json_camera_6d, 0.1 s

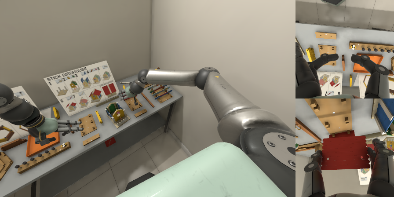R -134 -37 790, -33 11 94, -89 29 -35, 111, tips 0 -68 148, 23 74 147, 0 62 149, -23 74 147. L -440 194 523, 0 67 74, -83 41 -37, 28, tips 0 24 129, 23 -103 129, 0 -22 130, -23 -101 131. Base. Camera 682, 0 -67 -74
{"right": {"position": [-0.134, -0.037, 0.790], "rotation": [0.314, 0.950, 0.000, -0.891, 0.294, -0.347], "gripper": 0.111, "thumb": [0.000, -0.068, 0.148], "index": [0.023, 0.074, 0.147], "middle": [0.000, 0.062, 0.149], "ring": [-0.023, 0.074, 0.147]}, "left": {"position": [-0.440, 0.194, 0.523], "rotation": [0.556, 0.617, -0.556, -0.831, 0.411, -0.374], "gripper": 0.028, "thumb": [0.000, 0.024, 0.129], "index": [0.023, -0.103, 0.129], "middle": [0.000, -0.022, 0.130], "ring": [-0.023, -0.101, 0.131]}, "base": [0.000, 0.000, 0.000]}

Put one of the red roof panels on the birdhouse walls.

{"right": {"position": [-0.154, -0.041, 0.751], "rotation": [0.110, 0.969, -0.220, -0.971, 0.058, -0.233], "gripper": 0.096, "thumb": [0.000, -0.064, 0.149], "index": [0.023, 0.074, 0.147], "middle": [0.000, 0.057, 0.150], "ring": [-0.023, 0.073, 0.147]}, "left": {"position": [-0.441, 0.194, 0.523], "rotation": [0.556, 0.617, -0.557, -0.831, 0.412, -0.373], "gripper": 0.028, "thumb": [0.000, 0.024, 0.129], "index": [0.023, -0.102, 0.130], "middle": [0.000, -0.021, 0.130], "ring": [-0.023, -0.104, 0.128]}, "base": [0.000, 0.000, 0.000]}
